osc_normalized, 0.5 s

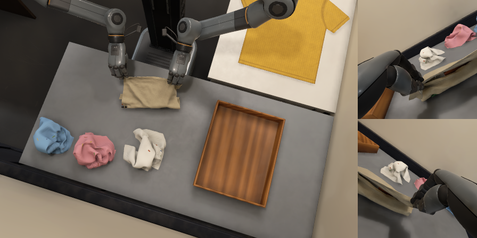R 403 11 120, 34 18 -92, 91 16 37, 0, tips 14 43 123, 23 46 123, 6 51 127, -13 48 121. L 368 202 115, 39 -10 -91, -91 -17 -37, 0, tips 17 -39 124, 24 -51 125, 6 -47 125, -13 -48 121. Base. Camera 721 349 1165, -19 -6 -98, -30 95 0

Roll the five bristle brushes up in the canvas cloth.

[-0.062, -0.013, -0.076, -0.004, 0.013, 0.014, 1.00, 0.000, 0.000, 0.000, 0.000, 0.000, 0.000, 0.000, 0.000, 0.000, 0.000, 0.000, 0.000, -0.054, -0.017, -0.076, -0.004, 0.013, 0.000, 1.00, 0.000, 0.000, 0.000, 0.000, 0.000, 0.000, 0.000, 0.000, 0.000, 0.000, 0.000, 0.000, 0.000, 0.000, 0.000]
